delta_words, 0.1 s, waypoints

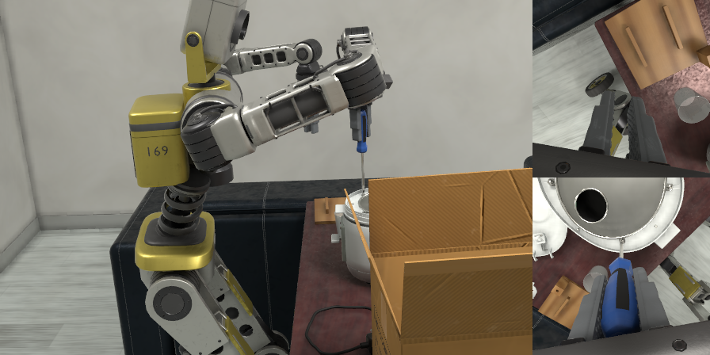R 182 495 1668, 2 100 2, -67 3 -74, 24. L 83 574 2013, -1 100 0, 72 0 -70, 15. Base. Camera 817, -2 33 94, 100 7 0

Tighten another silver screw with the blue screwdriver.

R right 6 down 5 away 5 tipnear 2 cw 16 tipleft 3 close 24 L right 0 B500500500
